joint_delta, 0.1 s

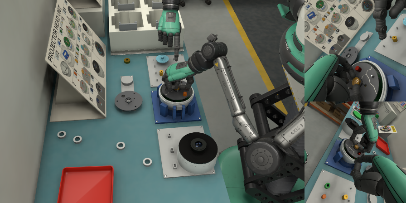R joints 79 61 -72 102 113 -68 -54, 469 -164 929, 0 5 -100, 3 100 5, 0, tips 33 78 95, 29 110 122, 5 40 64, -10 37 59, -22 38 54. L joints 39 19 -46 122 14 -97 40, 455 10 887, 1 0 -100, -97 24 -1, 6, tips 17 -31 106, 18 -61 108, 6 -43 71, -10 -40 63, -21 -39 57. Torso joints 229. Base. Camera 502 860 1672, 3 -71 -71, -100 -4 0

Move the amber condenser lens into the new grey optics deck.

Rt501499500i500500500m500500500r500500500l500500500 L500500500500500500500494t501496498i501506498m500500498r500500498l500500498
